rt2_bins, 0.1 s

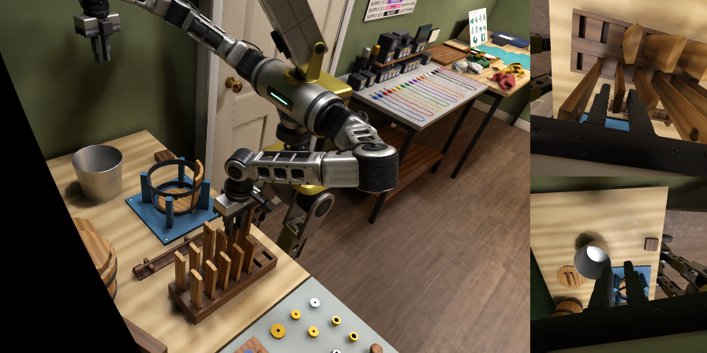R 482 -381 392, 0 0 -100, -96 -28 0, 16. L 389 200 150, 0 0 -100, 100 10 0, 25. Base. Camera 815 708 864, -55 -56 -62, -78 61 14

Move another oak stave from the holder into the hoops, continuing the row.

0 128 128 128 128 128 128 217 128 128 128 128 128 128 255 128 128 128
